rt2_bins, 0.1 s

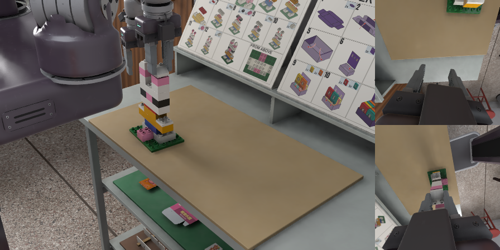R 350 27 218, 0 0 -100, -99 10 0, 30. L 441 257 116, 0 0 -100, -97 25 0, 60. Base. Camera -222 -811 639, 53 68 -50, 79 -62 -1

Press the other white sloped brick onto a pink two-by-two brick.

0 127 129 126 128 128 128 199 128 128 128 128 128 128 93 128 128 128
